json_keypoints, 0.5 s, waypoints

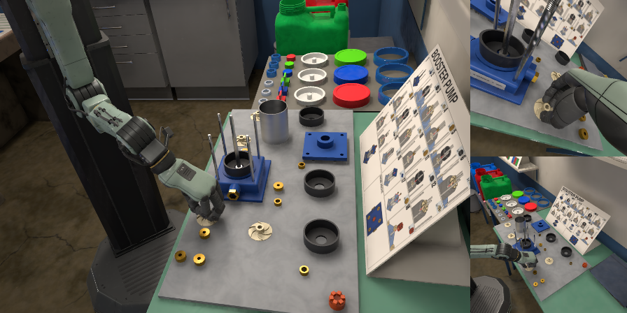R 489 141 836, 0 0 -100, 79 62 0, 20, tips 19 37 148, 31 76 150, 8 76 150, -13 48 80. Base. Camera 1186 -53 1548, -73 31 -61, 48 87 -13
{"arm": {"points": [489.1, 141.1, 955.7, 473.0, 128.5, 835.8, 504.4, 153.2, 835.6], "thumb": [19.4, 36.7, 148.4], "index": [30.7, 75.7, 149.7], "middle": [8.2, 75.9, 149.9], "ring": [-13.4, 48.4, 79.7]}, "base": [0.0, 0.0, 0.000]}

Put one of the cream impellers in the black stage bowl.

{"arm": {"points": [488.7, 141.0, 954.3, 476.3, 131.2, 834.3, 500.2, 150.1, 834.2], "thumb": [19.4, 41.7, 148.5], "index": [30.7, 71.6, 149.7], "middle": [8.3, 72.8, 149.3], "ring": [-13.4, 48.9, 78.5]}}
